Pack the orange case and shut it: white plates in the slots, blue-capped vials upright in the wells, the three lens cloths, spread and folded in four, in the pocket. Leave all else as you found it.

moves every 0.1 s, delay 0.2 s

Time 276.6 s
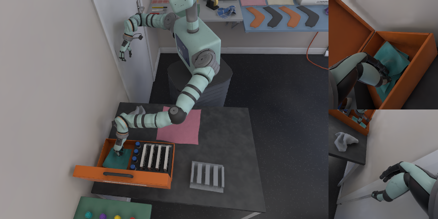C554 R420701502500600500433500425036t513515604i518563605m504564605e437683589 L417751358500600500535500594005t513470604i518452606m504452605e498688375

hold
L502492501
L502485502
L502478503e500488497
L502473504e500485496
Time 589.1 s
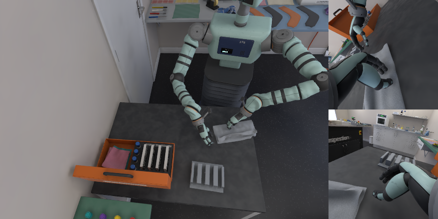C554 R543744370555583490489496401030t513518604i518560605m504561605e499720468 L579754395498600498588503548022t513477604i518443605m504442605e665673402

R494490508503498508500
R496492506502499505500
R497494504502499503500 Lt500502500
R499497502501499502500
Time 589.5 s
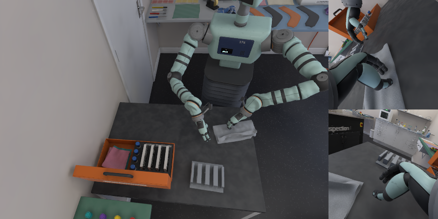C554 R540740374544590495492499400030t513518604i518560605m504561605e496717467 L579754395498600498588503548021t513477604i518444605m504444605e665673402

R500498501
hold
hold
hold
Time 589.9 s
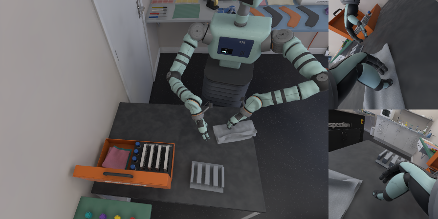C554 R539739374542591497492500400030t513518604i518560605m504561605e496716467 L579754395498600498588503548022t513478604i518444605m504444605e665673402

R500499501 L501500501500502500500
L502500500500504500500
L503501500500505500500
L503501500500506500500t499501501
L503500500500508500500
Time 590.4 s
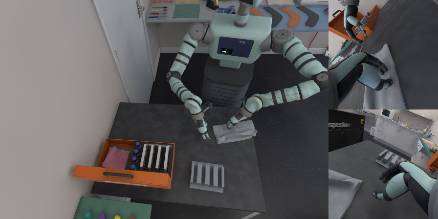C554 R539739374542591497492500400030t513518604i518560605m504561605e496716467 L580754395498600498590503544021t514477604i518444605m504444605e665672402

L504500499500508500500
L503501499500507500500
L503501500500506500500
L503501500500504500500
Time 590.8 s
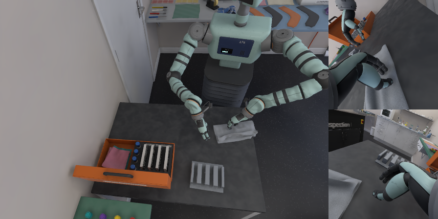C554 R539739374542591497492500400030t513518604i518560605m504561605e496716467 L581754394498600499594503534020t514476604i518444605m504444605e665668402

L502500500500503500500
hold
hold
hold
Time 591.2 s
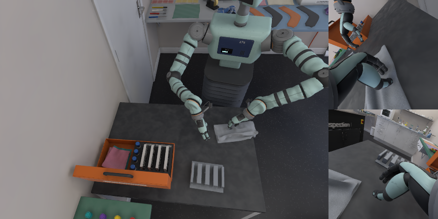C554 R539739374542591497492500400030t513518604i518560605m504561605e496716467 L581754394498600499596503529020t514476604i518444605m504444605e664667402

L502493500
L502487500500501501500
L501489501t500503500i500497500m500497500
Lt500506500i500494500m500494500
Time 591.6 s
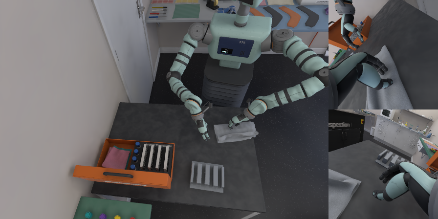C554 R539740374542591497493500400030t513518604i518560605m504561605e496716467 L582751394497600499596503528022t513478604i518444605m504444605e665664402

Lm500494500
hold
R500497502500500501500t500497500i500503500m500503500 L500498501i500498500
R496489508500498505500 L501494501500499500500t500507500i500493500m500494500
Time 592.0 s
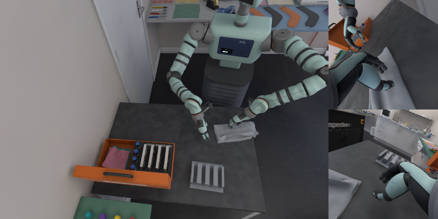C554 R539739374542591497492500400030t513518604i518560605m504561605e496716467 L582750394497600499596503528033t513483604i518438605m504438605e665663402

R492481515500497508500 L502490501500499501500t500512500i500488500m500488500
R490478518500496509500 L503488501499499501500t500516500i500484500m500484500
R491478519501496509500 L506488500499499501500t500516500i500486500m500485500
R491478519501497508500 L510489499499499502500i500491500
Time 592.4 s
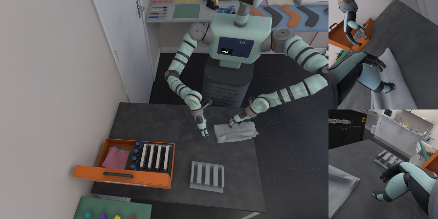C554 R536733379533594498496499400035t513515604i518563605m503563605e491713468 L583747394496600499596504529054t513493605i518427605m504427605e667661403

R491479520501497507500 L514489498499498503500
R491480520500497507500 L518490497499498505500
R491480521500497507500 L521490498498498506500
R491480522501497506500 L523491497498498505500
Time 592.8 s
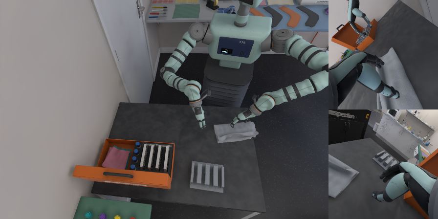C554 R532725388522598499501499400036t513515604i518563605m503564605e484708470 L588743392491600497594510531074t512504605i518418605m504418605e675660406

R491480522501497505500 L523492497499499505500
R490481522500497506500 L524493497498499506500
R490482522500497506500 L524495498498499507500
R491482523500497505500 L526497498498501508500
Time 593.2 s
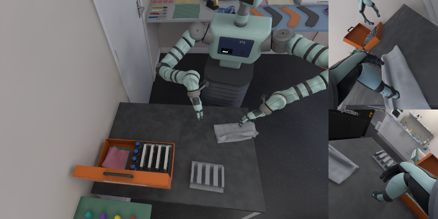C554 R528718396514599500505499400036t513515604i518563605m503564605e479704473 L597740391484598494593517533075t512505605i518418605m504418605e685660411

R491483523500497504500 L526499498497503509500
R491484523501497504500 L526502499497503509500
R492486522501497504500 L526504499497503510500
R493487520500497504500 L522505500497504510500
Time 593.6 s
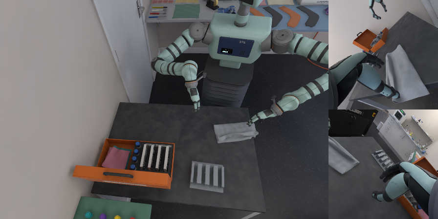C554 R523710407505600500509499400036t513515604i518563605m503564605e471696479 L609739389470595491590532529075t513505605i518418605m504418605e699663422

R493489519500497504500 L518507501497504510500
R495491515 L512508501497504510500
R496494511501499501500 L507508501498505510500
R497495509501499500500 L504508502499506509500
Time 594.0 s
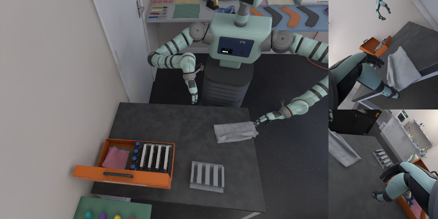C554 R521706414500600499513499401036t513515604i518563605m503564605e467691484 L617742389455588489586547522074t513505605i518418605m504418605e705669428

R497495508 L503508502499506509500
R497495508500499500500e498501505 L502509502499505509500
R498495509 L501510503499505510500
R499495509500499500500 L500510503498506510500
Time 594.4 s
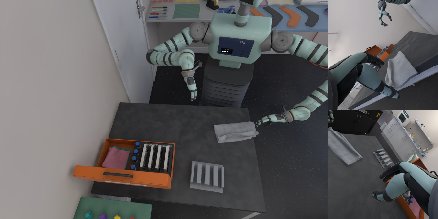C554 R519704418500600500515500401036t513515604i518563605m503564605e465690487 L618746389442581492580559514074t512505605i518418605m504418605e704676428

R498496508 L499510503498506509500
R497497507 L499510503499505509500
R498496507500499500500 L499510502499505509500
R499496507 L499509502499505508500
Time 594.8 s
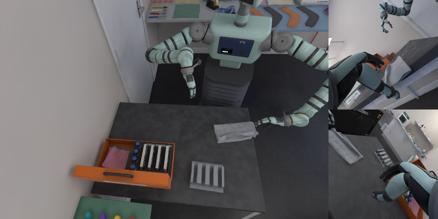C554 R519703421500600500515500401036t513515604i518563605m503564605e464689489 L618751390431572496572569507074t513505605i518418605m504418605e702682426

R498497506 L499507502499504507500
R498497505 L499505502499503505500
R499497504 L500503502499502504500
L500501502
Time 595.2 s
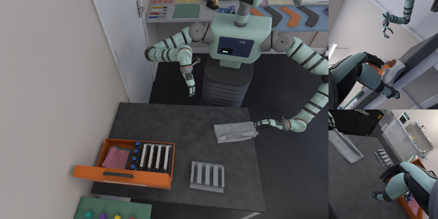C554 R518702423500600500516500401036t513515604i518563605m503564605e463687492 L617755391422563500563578501074t513505605i518418605m504418605e698692425

hold
hold
L498499501
L496499501
L495499501
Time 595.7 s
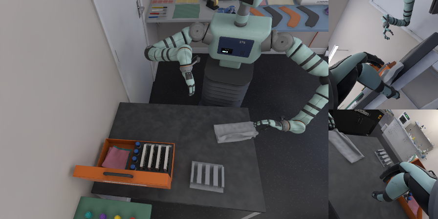C554 R518702423500600500516500401036t513515604i518563605m503564605e463687492 L617755391421562501562579500074t513505605i518418605m504418605e697693425

L493499501
L492499501
L493499501
L493499501
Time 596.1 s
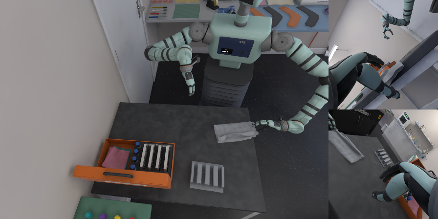C554 R518702423500600500516500401036t513515604i518563605m503564605e463687492 L615756391421562501562579500074t513505605i518418605m504418605e696694424

L493499501
L493499501
L492499501
L492498501
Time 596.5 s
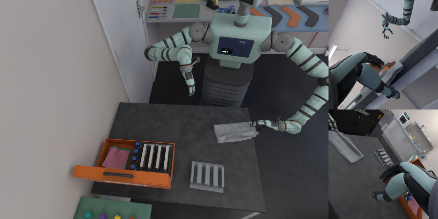C554 R518702423500600500516500401036t513515604i518563605m503564605e463687492 L611756391421562501562579500074t513505605i518418605m504418605e695695423

L493498501
L493499501
L493499501
L493498501
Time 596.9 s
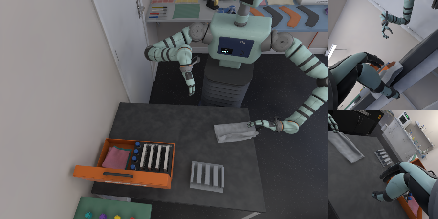C554 R518702423500600500516500401036t513515604i518563605m503564605e463687492 L608756391421562501562579500074t513505605i518418605m504418605e694696423

L493498501
L495497501
L497495501
L500493501
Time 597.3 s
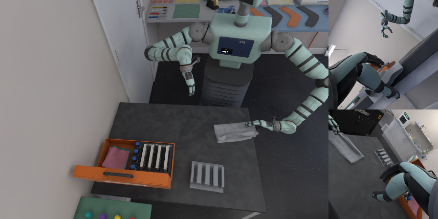C554 R518702423500600500516500401036t513515604i518563605m503564605e463687492 L605756391421562501562579500074t513505605i518418605m504418605e693697422

L503493501
L505493501
L505492501
L504492501
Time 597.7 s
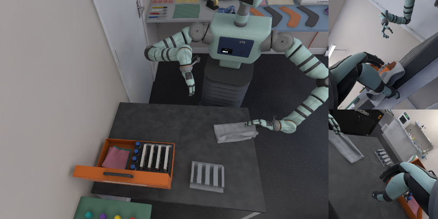C554 R518702423500600500516500401036t513515604i518563605m503564605e463687492 L605754391421562501562579500074t513505605i518418605m504418605e694695422

L502492501
L501492501
L500492501
L498493501
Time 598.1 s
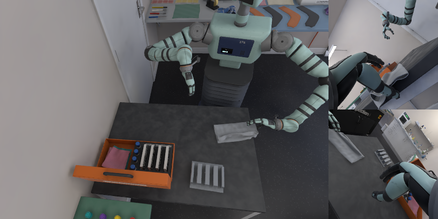C554 R518702423500600500516500401036t513515604i518563605m503564605e463687492 L607751391421562501562579500074t513505605i518418605m504418605e696693423

L497494501
L497495501
L497496501
hold
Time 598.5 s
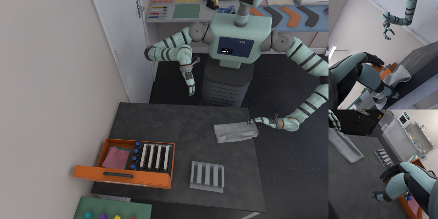C554 R518702423500600500516500401036t513515604i518563605m503564605e463687492 L606749391421562501562579500074t513505605i518418605m504418605e696691423

hold
hold
L501499501t500495500i500505500m500505500
hold
L502499501i500505500m500505500
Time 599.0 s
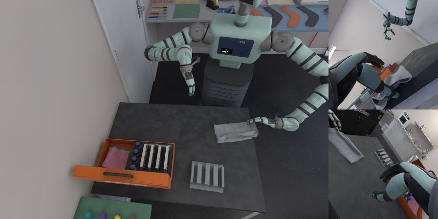C554 R518702423500600500516500401036t513515604i518563605m503564605e463687492 L605748391421562501562579500073t513504605i518419605m504419605e696691423

L503499501t500496500i500505500m500505500
L503499501t500496500i500506500m500505500
L503499501t500496500i500505500m500505500
L502500501t500496500i500505500m500505500
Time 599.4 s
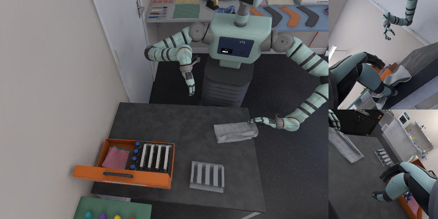C554 R518702423500600500516500401036t513515604i518563605m503564605e463687492 L606748391421562501562579500060t513498605i518426605m504425605e696691423

L502500501t500496500i500505500m500505500
L502500501t500496500i500505500m500505500
L502501500t500496500i500505500m500505500
L502501501t500496500i500505500m500505500
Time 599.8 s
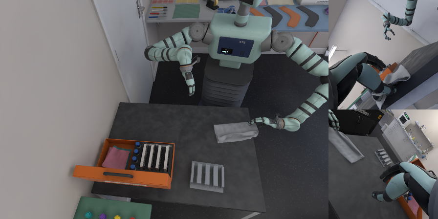C554 R518702423500600500516500401036t513515604i518563605m503564605e463687492 L607749391421562501562579500051t513494605i518431605m504430605e696691423

L502500501t500496500i500505500m500505500
L502500501t500496500i500505500m500505500
L502501501t500495500i500505500m500505500
L502501501i500505500m500505500
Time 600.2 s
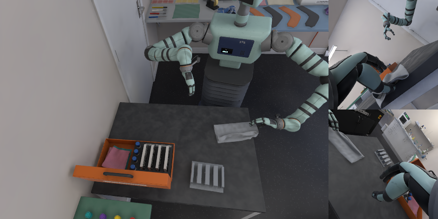C554 R518702423500600500516500401036t513515604i518563605m503564605e463687492 L608750391421562501562579500039t513489605i518438605m504437605e696692423

L502500501t500495500i500505500m500505500
L502500501t500495500i500505500m500505500
L502501501t500495500i500505500m500505500
L501501501t500495500i500505500m500505500
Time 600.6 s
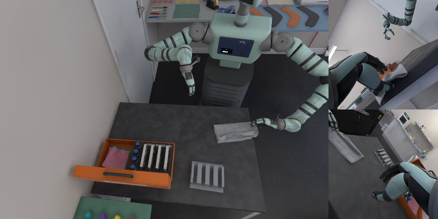C554 R518702423500600500516500401036t513515604i518563605m503564605e463687492 L609751391421562501562579500028t513484605i518444605m504443605e696692423

L502501501t500495500i500505500m500505500
Lt500494500i500505500m500505500
L502500501t500494500i500505500m500505500
L502501501t500494500i500505500m500505500
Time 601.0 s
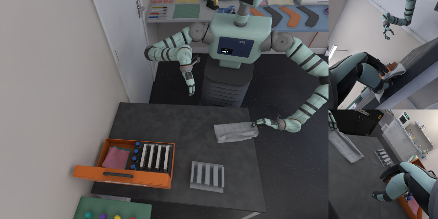C554 R518702423500600500516500401036t513515604i518563605m503564605e463687492 L610752391421562501562579500018t513479605i518449605m504448605e696693424

L502501501t500494500i500506500m500505500
L502500501t500494500i500506500m500506500
L502500501t500494500i500506499m500506500
L501500501t500494499i500506498m500506499
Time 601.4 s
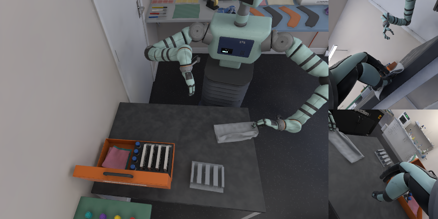C554 R518702423500600500516500401036t513515604i518563605m503564605e463687492 L611753391421562501562579500004t513471605i518456606m504455606e696693424

L501500501t500494499m500505499
L501500501t500493499
Lt500491497i499505498m500503498
Lt501483494i498510496m500505497
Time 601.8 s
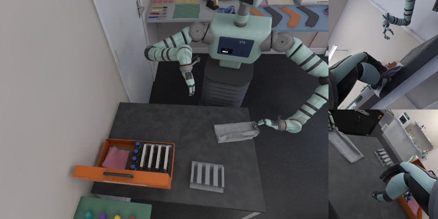C554 R518702423500600500516500401036t513515604i518563605m503564605e463687492 L611753391421562501562579500000t513469605i518458605m504459606e696694424

Lt502477490i498515493m500508495
hold
hold
hold
L499495501500500498500
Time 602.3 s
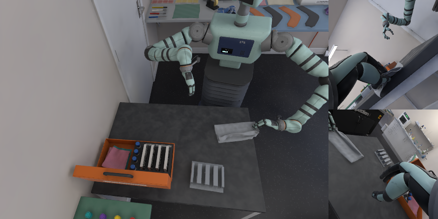C554 R518702423500600500516500401036t513515604i518563605m503564605e463687492 L611754391421562501562579500000t512468605i517458605m502461605e696694424

L497491501500500495500
L494486501500500492500
L493483500500499490500
L491482500500499489500
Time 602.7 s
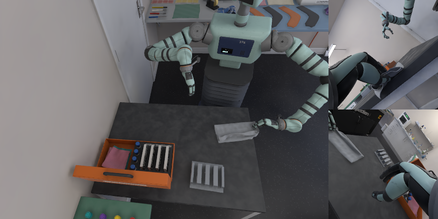C554 R518702423500600500516500401036t513515604i518563605m503564605e463687492 L611751391425566501566575500000t512468605i516458605m502461605e697689423

L489483500500500489500
L488483500500500489500
L488483500500500489500
L486483500500500489500
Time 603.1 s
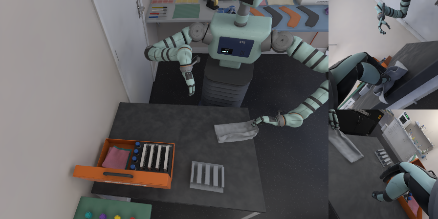C554 R518702423500600500516500401036t513515604i518563605m503564605e463687492 L607746391435576500576565501000t512468605i516458605m502461605e698682422

L485484500500500489500
L484485500500500489500
L484485501500501489500
L485487500500501489500
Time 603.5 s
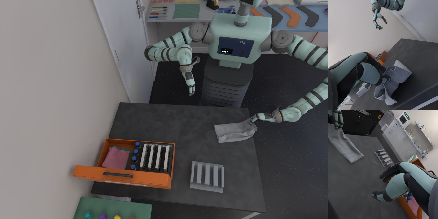C554 R518702423500600500516500401036t513515604i518563605m503564605e463687492 L601739390451587500587549501000t512468605i516458605m502461605e693669417

L485488500500500489500
L485489500500500489500
L484490500500500488500
L484491500500500488500
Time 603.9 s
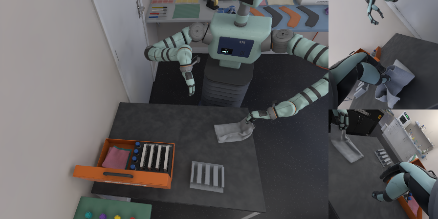C554 R518702423500600500516500401036t513515604i518563605m503564605e463687492 L594734390465594500594535501000t512468605i516458605m502461605e683657411

L484493500500500489500
L482496500500500489500
L480500500500500488500
L480504500500500489500
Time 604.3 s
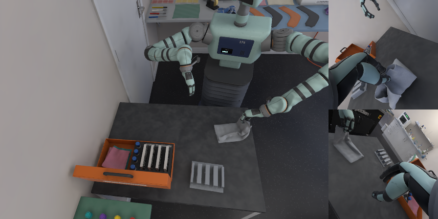C554 R518702423500600500516500401036t513515604i518563605m503564605e463687492 L587732390482598500598518501000t512468605i516458605m502461605e667643407

L480506499499500489500
L480508499499500490500
L480510500500500490500
L482511501500500491500
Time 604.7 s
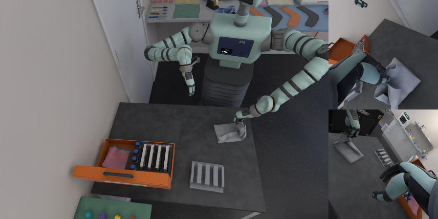C554 R518702423500600500516500401036t513515604i518563605m503564605e463687492 L579734389499600500600501500000t512468605i516458605m502461605e646637406

L483511500499500492500
L485511500499500493500
L487509500500500495500
L491507500500500496500
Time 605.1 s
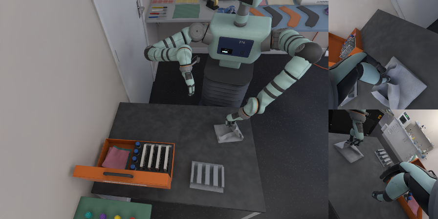C554 R517702423500600500516500401036t513515604i518563605m503564605e463687492 L571740389512599500599488500000t512468605i516458605m502461605e627637408

L495504500499500497500
L498501501
hold
L501499501
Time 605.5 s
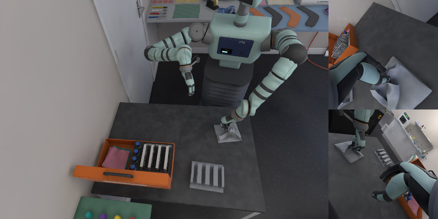C554 R517702423500600500516500401036t513515604i518563605m503564605e463687492 L567743388518598500598482500000t512468605i516458605m502461605e620638409

hold
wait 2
L502499501
L503499500
hold
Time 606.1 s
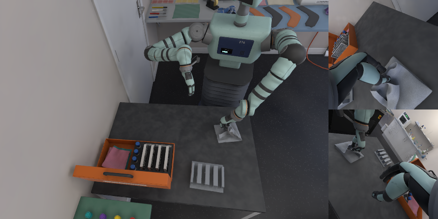C554 R517702423500600500516500401036t513515604i518563605m503564605e463687492 L567743388518598500598482500000t512468605i516458605m502461605e621638409

hold
hold
hold
L505494501500500502500
L510489502500500504500
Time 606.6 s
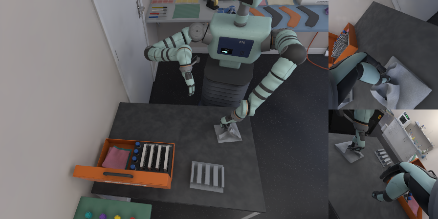C554 R517702423500600500516500401036t513515604i518563605m503564605e463687492 L567744388518598500598482500000t512468605i516458605m502461605e621638409

L516485502500500507500
L519482502500500509500
L522481502500500510500
L523482502500500510500
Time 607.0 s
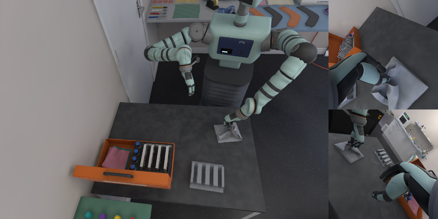C554 R517702423500600500516500401036t513515604i518563605m503564605e463687492 L572739389510600500600490501000t512468605i516458605m502461605e629636408

L524484502501500511500
L525487502501500511500
L527491502501500511500
L527494503501500512500
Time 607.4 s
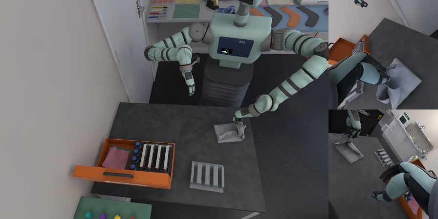C554 R517702423500600500516500401036t513515604i518563605m503564605e463687492 L582731389492600500600508501000t512468605i516458605m502461605e657638407

L526499503500500513500
L524504502500500514500
L523509502500501514500
L522512502500500513500
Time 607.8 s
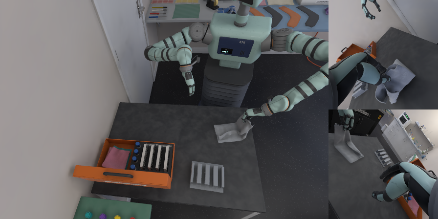C554 R518702423500600500516500401036t513515604i518563605m503564605e463687492 L593731390473596500596527501000t512468605i516458605m502461605e680650410

L521514502500500513500
L520515502500500514500
L519517502500500513500
L519519502500500512500
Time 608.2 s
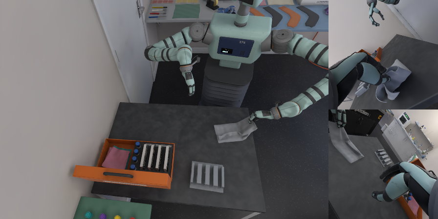C554 R518702423500600500516500401036t513515604i518563605m503564605e463687492 L602737390454589500589546500000t512468605i516458605m502461605e694666417

L517520502500500513500
L515520502500499513500
L513518502500499511500
L510516502500500509500
